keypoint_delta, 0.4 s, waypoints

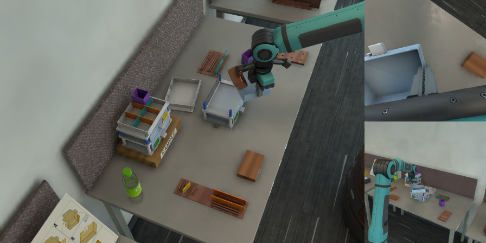R 201 1053 948, 1 100 0, 31 0 -95, 2. Camera 1860, -6 78 62, 100 8 0

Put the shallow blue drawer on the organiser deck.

R412514502510501496490501503
